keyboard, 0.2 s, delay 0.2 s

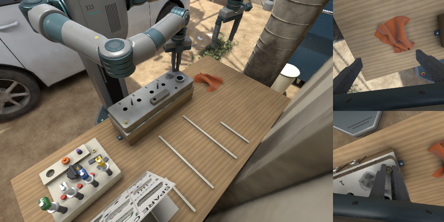R 57 534 707, 0 100 0, 97 0 25, 12. L 316 442 829, 0 100 0, -83 0 -55, 128. Base. Camera 1482, 1 79 61, 100 -1 0

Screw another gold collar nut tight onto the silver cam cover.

R> e23 x12
